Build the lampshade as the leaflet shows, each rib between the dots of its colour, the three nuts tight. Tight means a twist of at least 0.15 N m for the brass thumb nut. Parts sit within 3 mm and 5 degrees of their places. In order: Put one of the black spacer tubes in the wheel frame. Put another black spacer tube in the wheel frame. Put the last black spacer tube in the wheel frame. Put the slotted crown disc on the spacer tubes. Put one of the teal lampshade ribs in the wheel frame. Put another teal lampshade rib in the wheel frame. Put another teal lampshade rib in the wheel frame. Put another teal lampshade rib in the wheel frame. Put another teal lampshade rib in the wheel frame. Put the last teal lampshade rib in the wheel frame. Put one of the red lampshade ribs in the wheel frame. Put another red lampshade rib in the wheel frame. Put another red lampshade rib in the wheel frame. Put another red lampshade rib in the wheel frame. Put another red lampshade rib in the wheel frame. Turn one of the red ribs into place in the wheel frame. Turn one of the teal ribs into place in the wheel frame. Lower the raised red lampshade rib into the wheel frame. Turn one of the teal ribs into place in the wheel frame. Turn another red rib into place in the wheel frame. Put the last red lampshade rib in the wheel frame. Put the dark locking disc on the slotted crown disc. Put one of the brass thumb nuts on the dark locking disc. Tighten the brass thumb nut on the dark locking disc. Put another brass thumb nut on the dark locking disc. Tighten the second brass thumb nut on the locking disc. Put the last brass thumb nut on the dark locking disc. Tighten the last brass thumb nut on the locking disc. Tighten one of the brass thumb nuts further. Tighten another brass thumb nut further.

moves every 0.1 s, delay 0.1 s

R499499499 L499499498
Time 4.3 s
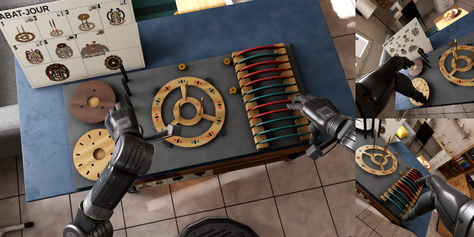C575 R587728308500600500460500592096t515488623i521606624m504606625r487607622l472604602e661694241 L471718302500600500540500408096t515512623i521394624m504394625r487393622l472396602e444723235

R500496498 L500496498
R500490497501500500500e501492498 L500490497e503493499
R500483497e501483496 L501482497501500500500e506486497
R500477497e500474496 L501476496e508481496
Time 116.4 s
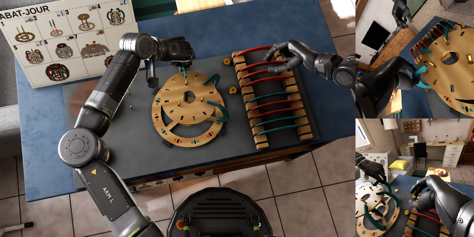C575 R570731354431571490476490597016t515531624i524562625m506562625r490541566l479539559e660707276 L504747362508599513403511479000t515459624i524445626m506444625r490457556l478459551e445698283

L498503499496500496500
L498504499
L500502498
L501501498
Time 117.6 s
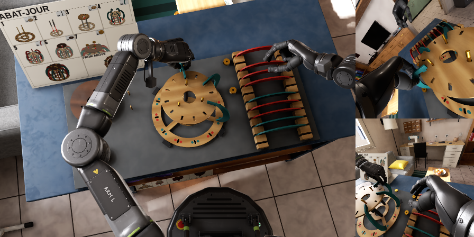C575 R570731354431571490476490597016t515531624i524562625m506562625r490541566l479539559e660707276 L504750361511599509403513479000t515460624i524445626m505444625r490457556l478459551e446701284

hold
hold
L500499499
hold
L500500499
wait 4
L500500499
L500501499
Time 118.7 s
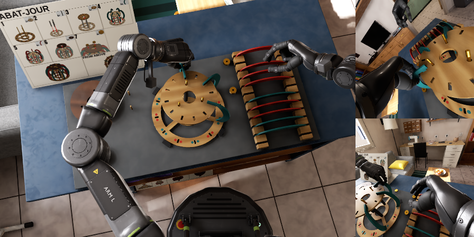C575 R570731354431571490476490597016t515531624i524562625m506562625r490541566l479539559e660707276 L504750361511599509403513479000t515460624i524445626m505444625r490457556l478459551e446701284

L500502499
L500502499t501488496i499508497m500506497
Lt500496499i500503499m500502499
Lt500501500i500499500m500499500
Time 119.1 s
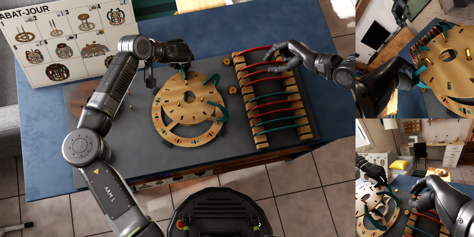C575 R570731354431571490476490597016t515531624i524562625m506562625r490541566l479539559e660707276 L504751362511599509403513479000t515460625i524445626m505444625r490457556l478459551e446701284

L500500498t500501500i499498500m500499500
Lt500501500i499498500m500498500
Lt500502500i499498500m500498500
Lt500506500i500494500m500494500r500501501l500501501
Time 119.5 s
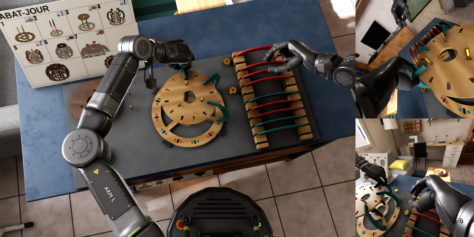C575 R570731354431571490476490597016t515531624i524562625m506562625r490541566l479539559e660707276 L504751361511599509403513479005t514462625i523443626m505442625r490457556l478459551e446702283

Lt501508499i500493499m500493500r500503503
Li500495499m501496500r500502506l501502505
Ll501501504
R501502497502500496500t500503499i499500500m500499499 L500492499t500501500m501501500
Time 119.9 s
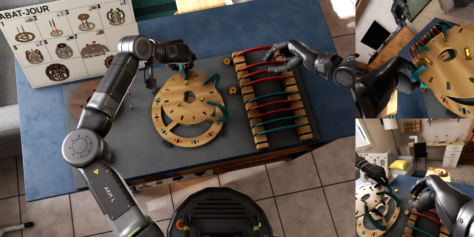C575 R570731354431571490476490597016t515531624i524562625m506562625r490541566l479539559e660707276 L504751361511599509403513479018t515469624i523436625m506436625r490460560l478461554e446702283

R504507495503501490500t500507498i499498499m500497499r500500498l500500499 L501481498r500500502l500500502
R507513492505502481500t500502500i499500500m501500500r500499500l500500501 L501466496r500500502
R509520489508503472500t500504499i500498500m500498500r500500499l500500499 L501453495r500500502l500500502e496479499
R510524487510504466500t501507498i500496499m500497499r500500497l500500497 L502445493501501500500t500501500m500499500r500500502e496475499
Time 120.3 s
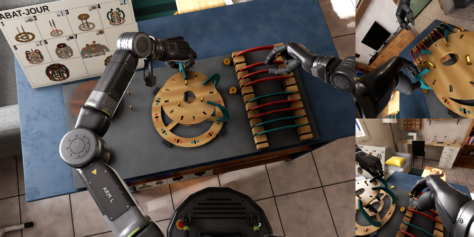C575 R572736353446584496476490597011t515535624i523561625m506561625r490540566l479539559e661703276 L504742361511599509403513479019t515470624i523436625m506437625r490460563l478461557e444696283

R511526487510505464500t500497501i501500501m500501501r500500501l500500501 L505444489503502500500r500500502l501500502e494473497
R511527488510505465500r500500502l500500502 L512450481506504500500
R511528488510504465500r500500502l500500502 L519456471510507500500
R510532488509503467500 L524462463513509501500l500500501
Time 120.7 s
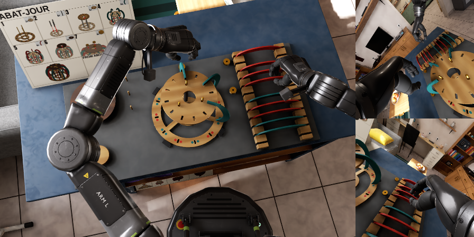C575 R579748348493599511477488597012t515534624i524561626m506561625r490540566l478539559e656701281 L507720355512598515402514484020t515471624i523436625m506436625r490460566l479461559e440687279

R508538490508503471500 L526465460514509501500
R506538493505502480500 L526466460514509500500
R503531496e488512505 L526466460515510500500e490487488
R501520498 L527466459515510500500
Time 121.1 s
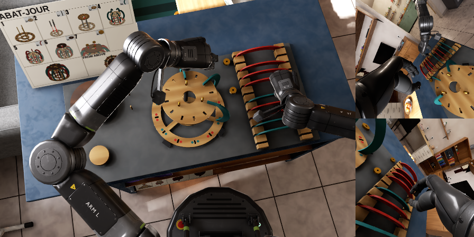C575 R583763345528594520476487596014t515533624i524561626m506562626r490540566l478539560e649706285 L518706340514593534401515500020t515471624i523436625m506436625r490460566l478461560e434682273

R501508499 L527466459514510500500
L524470464512509501500
L518476472510507501500
L512485482506505500500
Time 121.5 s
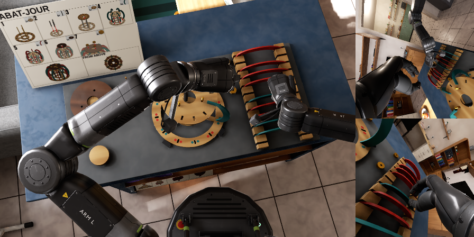C575 R583767345528594520476487596014t515533624i524561626m506562626r490540566l478539560e649707285 L528692325518585549402512516020t515471624i523436625m506436625r490460566l478461560e433677271

L505493491
hold
L500499499500500500500
hold
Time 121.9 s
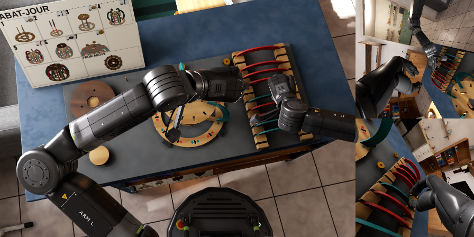C575 R583767345528594520476487596014t515533624i524561626m506562626r490540566l478539560e649707285 L530690322520583552403512519020t515471624i523436625m506436625r490460566l478461560e433677271

hold
hold
R501506499
R502513500
R501517499
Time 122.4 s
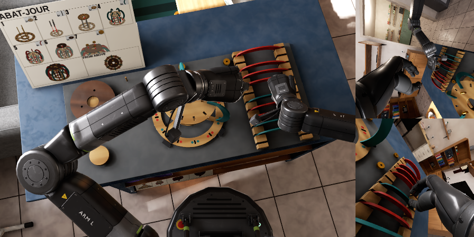C575 R584769345528594520476487596014t515533624i524561626m506562626r490540566l478539560e649709285 L530690322520583552403512519020t515471624i523436625m506436625r490460566l478461560e433677271

R501514500t500503500i500496500m500497500
R500508499t500505500i500493500m500494500
Rt500505500i500493500
Rt500505500i499493499m500494499
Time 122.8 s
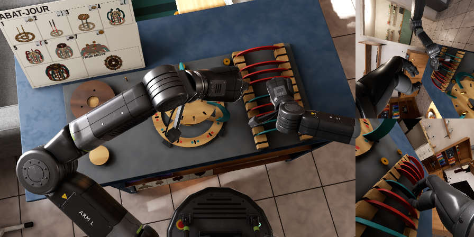C575 R584774346528594520476487596006t515536625i524556626m506558626r490540566l478539560e648711284 L530690322520583552403512519020t515471624i523436625m506436625r490460566l478461560e433677271

R501499499t500505500m500494500
Rt500504499m500498499
Rt501511496i499494498m500497498r500500498l501500498
Rt502517493i498491497m499494496r500500497
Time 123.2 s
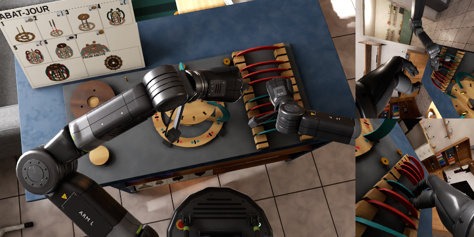C575 R584774345528594520476487596002t515537625i524554626m506554626r490540566l478539559e648711284 L530690322520583552403512519020t515471624i523436625m506436625r490460566l478461560e433677271

Rt502517493i498491496m499493496r500500497l501500497
Rt502518493i497489496m499491496r500500497
R500491499r500500497l501500498
R500477499m500492496r500500497l501500498
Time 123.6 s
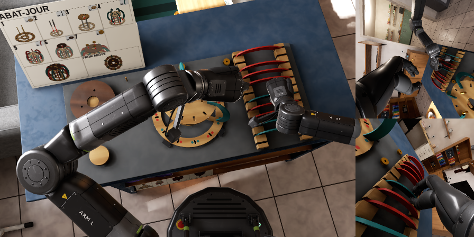C575 R584774345528594520476487596000t515539624i524553626m506554625r490540562l479539556e648711284 L530690322520583552403512519020t515471624i523436625m506436625r490460566l478461560e433677271

R499461499r500500497l500500498e504479503
R497450499500498500500e504472504
R490446499498493501500r500501497l500500498e504470503
R480448499495486503500
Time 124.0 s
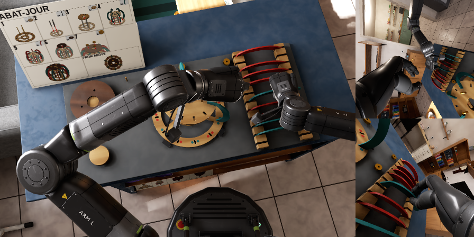C575 R583757345528594520474487596000t515538624i524553626m507554625r490540559l479539554e650701285 L530690322520583552403512519020t515471624i523436625m506436625r490460566l478461560e433677271

R470453500492478505500
R463459500490472507500r499501499l500501499
R459463500489470508500
R456464500489468508500
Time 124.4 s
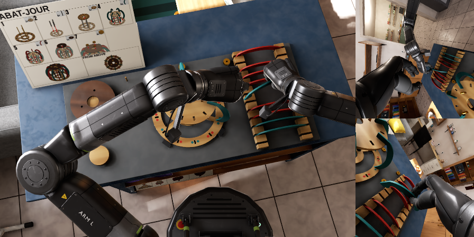C575 R569739345514598516445495583000t515538624i524553626m507554625r490541557l479540552e648692287 L530690322520583552403512519020t515471624i523436625m506436625r490460566l478461560e433677271

R456464500489468508500r500502499l500501499
R456464500489468509500
R456464501489469509500
R455465501489468509500
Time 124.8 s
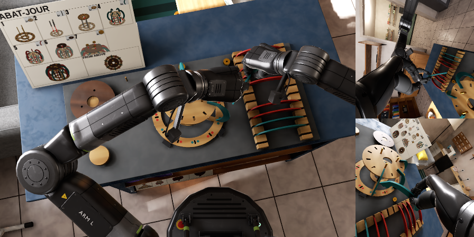C575 R550724345499600503414498550000t515538624i524553626m507554625r490543556l478541551e635689294 L530690322520583552403512519020t515471624i523436625m506436625r490460566l478461560e433677271

R460469500491471508500 L501507505
R469475499493477506500 L502523515
R481484499496486504500 L503527516e502512505
R493493499498494502500 L503515508e501505502
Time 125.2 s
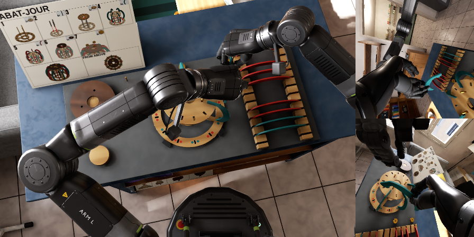C575 R534713345491599488402493516000t515538624i524553626m507554625r490543556l478541551e616687299 L530696326520583552403512519020t515471624i523436625m506436625r490460566l478461560e434680273

Le500499500
hold
hold
hold
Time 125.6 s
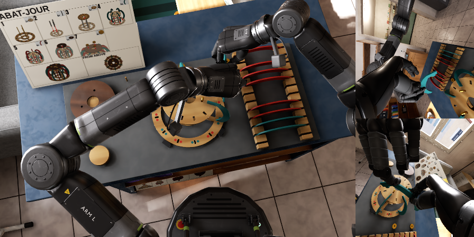C575 R534712345490599487401492513000t515538624i524553626m507554625r490543556l478541551e615687299 L531698327520583552403512519020t515471624i523436625m506436625r490460566l478461560e434680273

hold
hold
hold
hold
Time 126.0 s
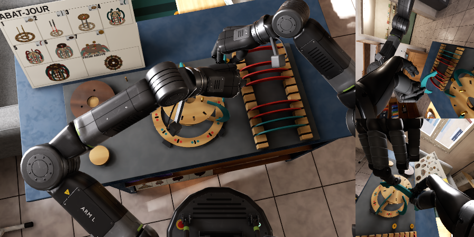C575 R533712345490599487401492513000t515538624i524553626m507554625r490543556l478541551e615687299 L531698327520583552403512519020t515471624i523436625m506436625r490460566l478461560e434680273

hold
R502498499 L503498499
hold
L502499499
hold
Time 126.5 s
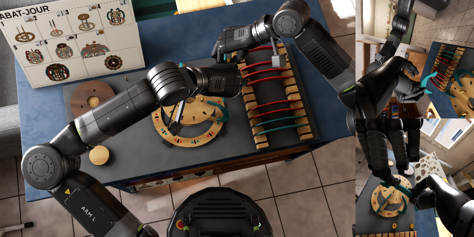C575 R534712345490599487401492513000t515538624i524553626m507554625r490543556l478541551e615687299 L531698327520583552403512519020t515471624i523436625m506436625r490460566l478461560e434680273

R501499498
L501500499501500499500
L502506501503498497500
L502513503505497496500
L502516506504498497500
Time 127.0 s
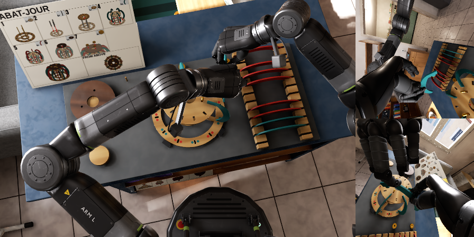C575 R534712345490599487401492513000t515538624i524553626m507554625r490543556l478541551e615687299 L532701328522580555403514517020t515471624i523436625m506436625r490460566l478461560e432682272

L503514509
L503515510
L503514509t500498500i501502500m500502500
L502508505t500496500i501504500m500504500
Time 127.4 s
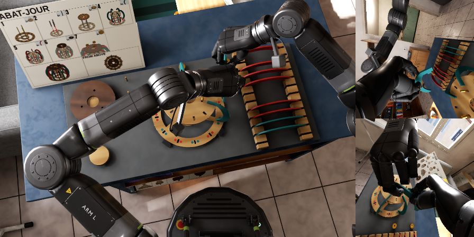C575 R534712345490599487401492513000t515538624i524553626m507554625r490543556l478541551e615687299 L532707333522579557403515517019t515471624i523437625m506436625r490460566l478461560e433686273

Lt500496500i500504500m500505500
L501499499t500496500i500505500m500505500
Lt500496500i500505500m500505500
Lt500496500i500505500m500505500
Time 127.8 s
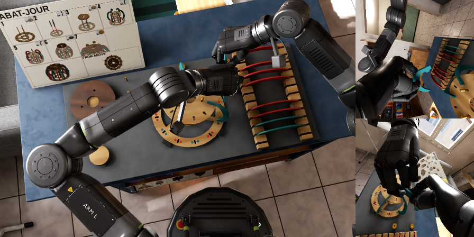C575 R534712345490599487401492513000t515538624i524553626m507554625r490543556l478541551e615687299 L532708333522579557403515517008t515465624i524443625m506442625r490460566l478461560e433686273

Lt500496500i500505500m500505500
Lt500496500i500505500m500505500
Lt500499500i499501500m500501500
Lt501493497i499503498m499503498r500500499l501500499
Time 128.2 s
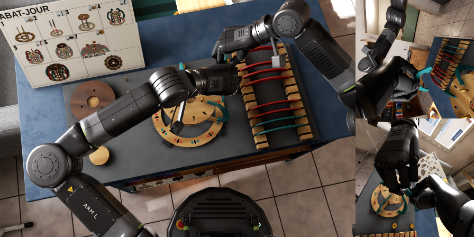C575 R534712345490599487401492513000t515538624i524553626m507553625r490543556l478541551e615687299 L532708333522579557403515517003t515464625i524446626m507446626r490460566l478461560e433686273

Lt501486495i498506497m499505496r500500497l501500497
Lt502483494i498508497m499508496
Lt502485494r500500497l501500497
Rt501509497i499495498m499496498 Lt502485494i498508497r500500497
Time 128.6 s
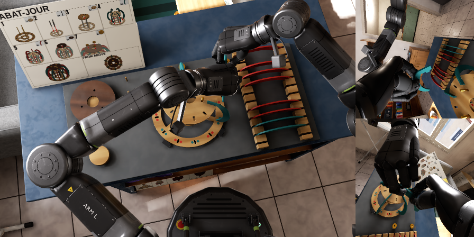C575 R534712345490599487401492513000t515538624i524553626m507554625r490543556l478541551e615687299 L532708333522579557403515517000t515461624i523446625m506446625r490460563l479461557e433686273

Rt501500500i500500501m500499500 Lm500508496l500500498
Rt500499500i500501500m500501500 Lr500500497l500500498
Rt500499500i500502500m500502500
Rt500499500i500503500m500502500 Lr500499497l500499498
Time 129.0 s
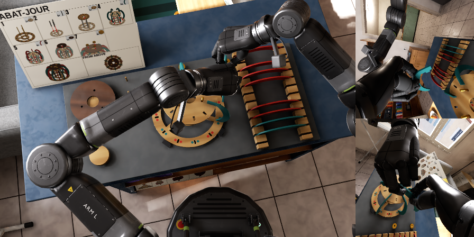C575 R534712345490599487401492513004t516536625i525555626m507555625r490543556l478541551e615687299 L532708333522579557403515517000t515461624i523446625m507446625r490460559l479461554e433686273

Rt500498500m500503500
R501493499t500494500i499509500m500506500r500498503l500500502
R501483500t500495500i499507500r500497504l500499503 Lr500499498l500499498
R506480503498505502500t500497500i499504499r500500505l501498506 L496499500500496499500
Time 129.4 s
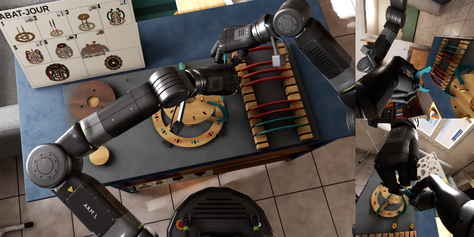C575 R534709345490599487401492513015t515532625i524562626m507561625r490541559l478541553e615686299 L532708333522579557403515517000t515461624i523446625m507446625r490459557l478459552e433686273

R516486505495513505500i500500499r500500503 L487498504499489499500
R526499507492520509500r500500502l500500503e538508494 L475498509499480500500t501485495r500498499l500499500
R534514507489525511500r500500502l500500502e548520490 L464498515498471500500e487489483
R538525507487528512500r500500502e551528485 L456498518497465500500
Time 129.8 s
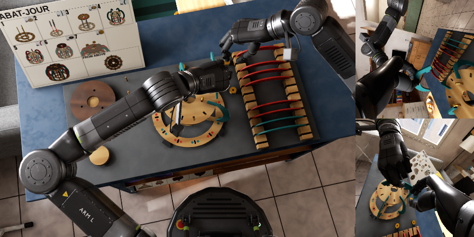C575 R542708348475595481410485540016t515531625i524562625m507562625r490541562l478540558e628689296 L521709337507580559402516490000t515462624i523447625m507446625r490457556l478458551e429684268

R536527506488529512500r500500502e549528481 L453496519498463500500
R536528506488529512500r500500502l501500501e546524478 L452499519498463500500
R536528505487528512500 L452499519497463499500
R536526505487529512500r500500501 L453503518495464497500
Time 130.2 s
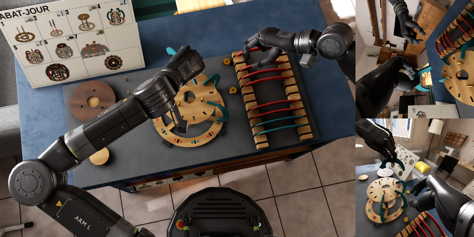C575 R556720351451585480437482576016t515531625i524562625m507562625r490541565l479539559e648699287 L500708346478583552420516441000t515462624i523446625m507446625r490457556l478458551e427682264

R536528505488529512500r500499501 L456511515492466493500
R531524504489525511500 L462522509489471486500
R524519503491520509500 L470533501486477479500
R515511501494513505500 L478542494485483473500
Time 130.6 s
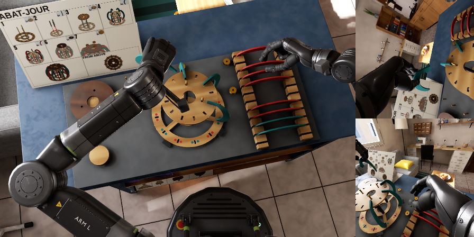C575 R569730354432573489471488595016t515531625i524562625m507562625r490540566l479539559e660704277 L484717349479594527455515412000t515462624i523446625m507446625r490457556l478458551e425685262

R506504500498506502500 L486546490486489469500
L492549489487493470500
L498551489489496473500e491516482
L502544492492497481500
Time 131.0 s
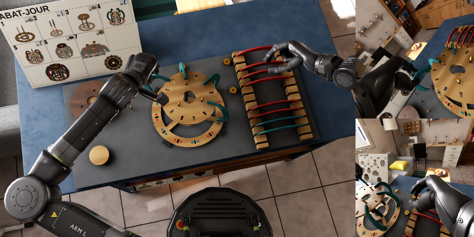C575 R570731354430571491477490597016t515531625i524562625m507562625r490540566l479539559e661705276 L482738344517598508472512405000t515461624i523446625m507446625r490457556l478458551e420693254

L502530496496499491500
L502514498
hold
L501500499
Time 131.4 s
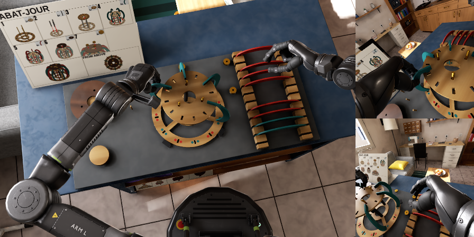C575 R570731354430571491477490597016t515531625i524562625m507562625r490540566l479539559e661705276 L483747343525597504474511404000t515461624i523446625m507446625r490457556l478458551e420696253

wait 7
R500499499 L500498499
hold
hold
hold
L500502500500502500500
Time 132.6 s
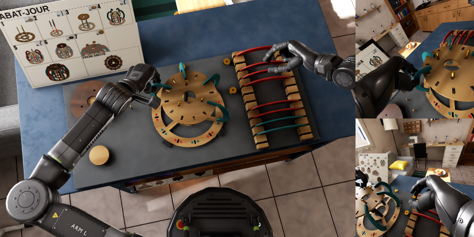C575 R570731354431571491477490597016t515531625i524562625m507562625r490540566l479539559e661705276 L483747344525597504474511404000t515461624i523446625m507446625r490457556l478458551e420696253

L500506501500503501500
L500506500500503501500
L500503499
R500499499 L500501499
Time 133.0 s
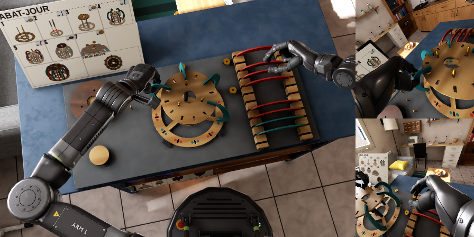C575 R570731354431571491477490597016t515531625i524562625m507562625r490540566l479539559e661705276 L482749344524597503470511405000t515461624i523446625m507446625r490457556l478458551e420696254

L501501499
hold
L501500499
hold
